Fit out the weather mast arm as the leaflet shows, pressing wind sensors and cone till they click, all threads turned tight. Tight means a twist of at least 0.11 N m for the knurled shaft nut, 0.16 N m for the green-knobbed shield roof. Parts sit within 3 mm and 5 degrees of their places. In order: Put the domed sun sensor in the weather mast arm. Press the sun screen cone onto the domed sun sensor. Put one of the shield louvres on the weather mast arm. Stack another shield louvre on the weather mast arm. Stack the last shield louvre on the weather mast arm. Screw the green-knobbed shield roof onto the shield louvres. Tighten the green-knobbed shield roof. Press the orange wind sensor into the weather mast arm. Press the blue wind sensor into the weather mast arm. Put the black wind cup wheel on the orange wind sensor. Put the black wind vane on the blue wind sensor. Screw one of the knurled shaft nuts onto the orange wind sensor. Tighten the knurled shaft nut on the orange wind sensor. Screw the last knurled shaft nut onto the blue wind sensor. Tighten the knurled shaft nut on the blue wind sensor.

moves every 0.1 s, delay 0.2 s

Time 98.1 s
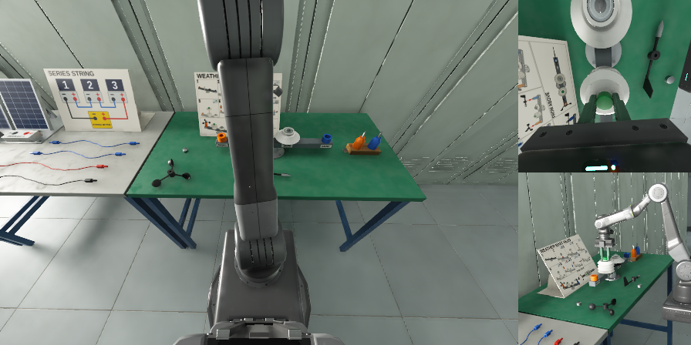C550 R497612411500600500474500403030e495514327 E500550

R500499499500535500500
R500499499500521500500
R500499499500509500500
hold
hold
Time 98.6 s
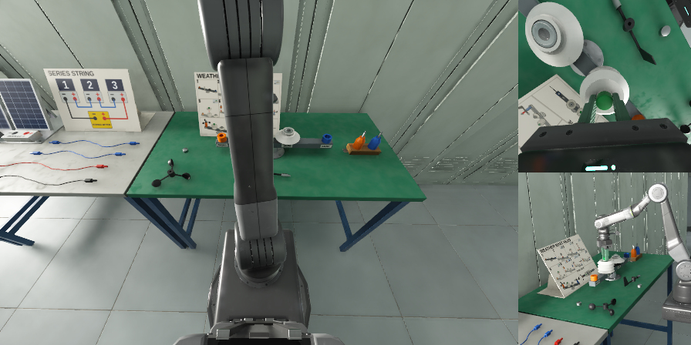C550 R497612411500600500437500422029e495514327 E500550

R500499499500502500532
hold
hold
hold
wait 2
R500498499
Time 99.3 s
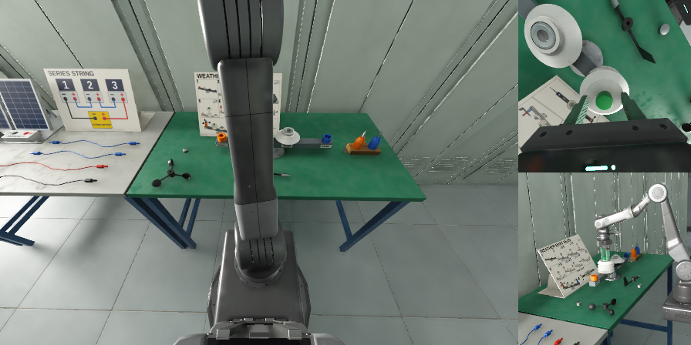C550 R497612411500600500436500423061e495514327 E500550

R500493499
R501487499500499500500
R503480499500497500500
R510478499500493500500
R523481499500487500500
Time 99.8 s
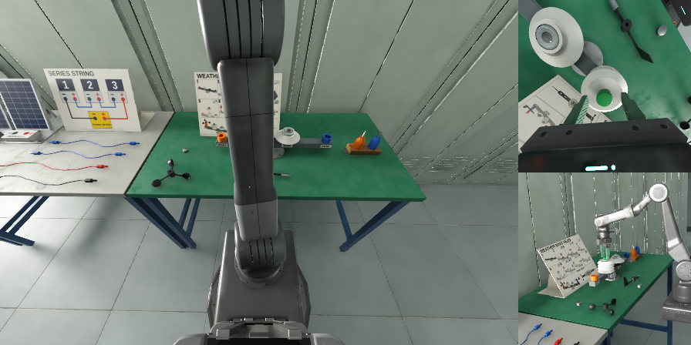C550 R498606411500600500439500421061e495513325 E500550

R536487500500480500500
R547492500500475500500
R554496499500473500500
R556498499500472500500
R556500499500471500500
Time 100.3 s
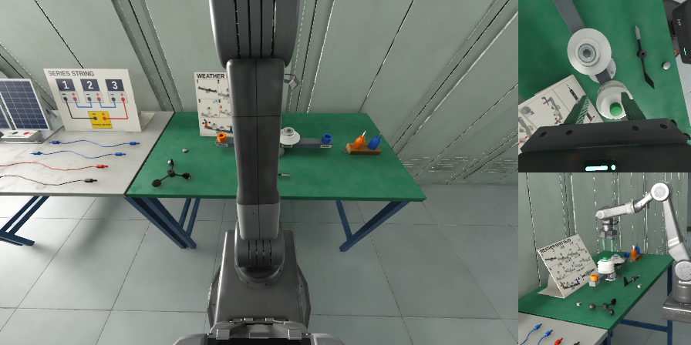C550 R517601411500600500470500405061e501513325 E500550

R556501500501471499500
R556502500501471499500
R556502499500471499500
R556504499500471500500
R556504500500471500500
